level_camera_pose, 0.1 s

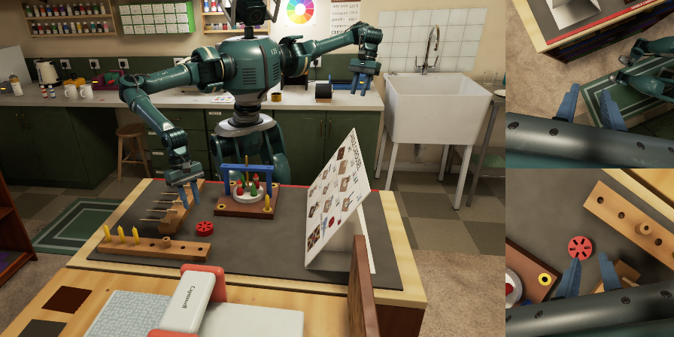R -221 609 941, 16 96 -21, -80 0 -60, 28. L 396 404 1374, -23 95 -22, -70 0 71, 32. Base. Camera 734, -2 47 88, 100 5 0
R445652485516596479420500440028 L599601593477595478430500571032 B500500500

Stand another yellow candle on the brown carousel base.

R435653482512596477411500455028
